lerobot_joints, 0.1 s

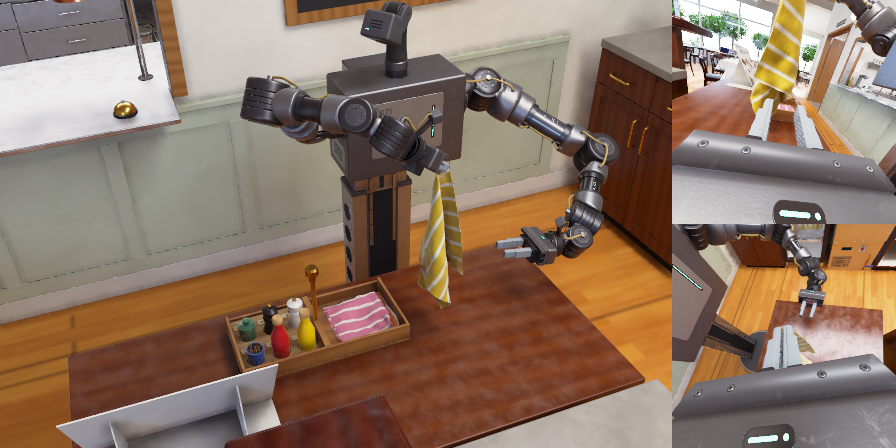R joints 130 31 -117 90 -20 65 -96, 504 -79 466, -29 71 -64, 93 38 0, 2. L joints 55 47 -83 93 -1 51 60, 501 113 172, -6 -99 12, -100 7 0, 31. Torso joints 767. Base. Camera 1733 -713 1272, -78 24 -57, 32 95 -4
{"right_j1.pos": 130.3, "right_j2.pos": 31.4, "right_j3.pos": -117.0, "right_j4.pos": 90.3, "right_j5.pos": -20.3, "right_j6.pos": 65.5, "right_j7.pos": -96.0, "right_grip.pos": 2, "left_j1.pos": 54.7, "left_j2.pos": 47.4, "left_j3.pos": -83.1, "left_j4.pos": 93.1, "left_j5.pos": -0.9, "left_j6.pos": 51.2, "left_j7.pos": 59.8, "left_grip.pos": 28, "t1.pos": 767.4, "forward.pos": 0.0, "left.pos": 0.0, "turn_left.pos": 0.0}

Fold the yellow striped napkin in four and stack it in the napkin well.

{"right_j1.pos": 129.8, "right_j2.pos": 27.7, "right_j3.pos": -119.1, "right_j4.pos": 85.8, "right_j5.pos": -18.4, "right_j6.pos": 74.2, "right_j7.pos": -102.1, "right_grip.pos": 3, "left_j1.pos": 54.9, "left_j2.pos": 47.2, "left_j3.pos": -83.1, "left_j4.pos": 92.7, "left_j5.pos": -1.2, "left_j6.pos": 51.7, "left_j7.pos": 59.8, "left_grip.pos": 28, "t1.pos": 767.4, "forward.pos": 0.0, "left.pos": 0.0, "turn_left.pos": 0.0}
